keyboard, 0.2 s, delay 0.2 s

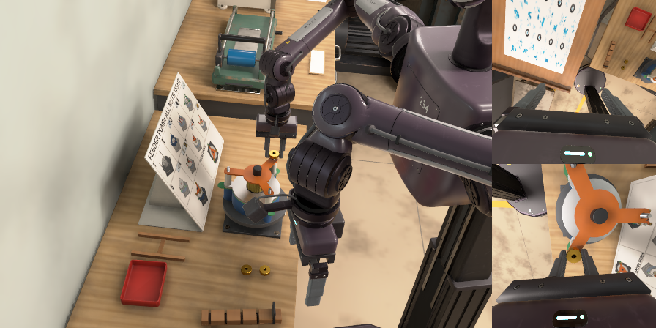R 120 1055 1250, 0 100 0, -100 0 3, 29. L 117 704 561, 0 100 0, -14 0 99, 110. Base. Camera 1245, 2 66 75, 100 -4 0

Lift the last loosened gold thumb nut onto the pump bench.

R> x29
